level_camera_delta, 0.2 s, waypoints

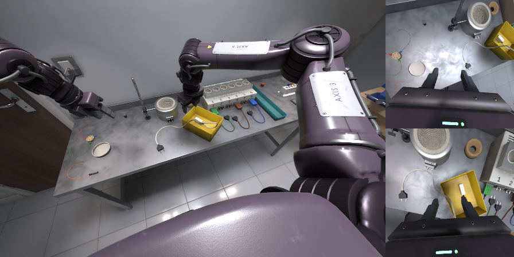R -13 441 487, -5 97 24, 77 -12 63, 56. L -354 375 366, 19 94 29, 98 -17 -7, 56. Camera 1452, 0 78 62, 100 0 0

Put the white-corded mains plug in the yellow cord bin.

R458504469495515502500 L500500500
